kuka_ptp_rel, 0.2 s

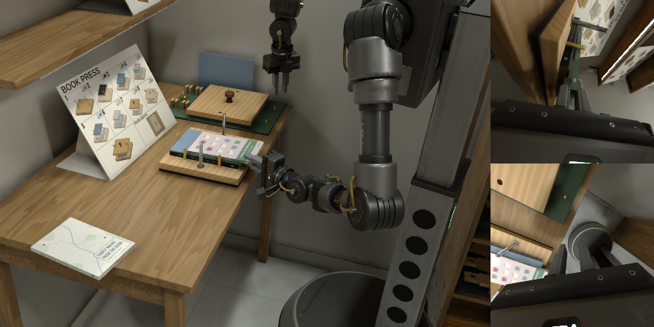R joints 104 4 -127 110 -57 4 -131, 442 -96 179, -1 -8 -100, -59 -80 7, 22. L joints -22 23 -37 103 29 14 102, 391 181 63, 97 -25 -2, 2 0 100, 10. Torso joints 824. Base. Camera -248 1366 854, 41 -75 -51, -86 -51 6

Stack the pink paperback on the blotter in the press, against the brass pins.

R: PTP_REL {A1 -1.57, A2 -0.85, A3 -0.51, A4 -7.96, A5 -1.04, A6 3.11, A7 2.29}
L: PTP_REL {A1 0.11, A2 0.00, A3 -0.02, A4 0.03, A5 -0.12, A6 -0.24, A7 0.04}
L: GRIP(32.7)
